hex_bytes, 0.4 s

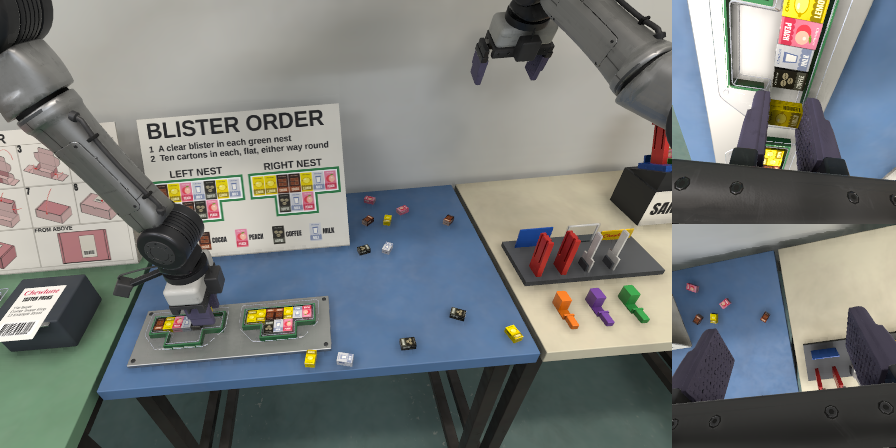R 302 252 743, -2 93 37, 100 0 6, 94. L -262 529 429, 0 100 0, -5 0 100, 25. Base. Camera 576, -4 63 78, 100 6 0

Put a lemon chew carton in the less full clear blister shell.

8008008008008008000008167F580C800800800CA2800800800
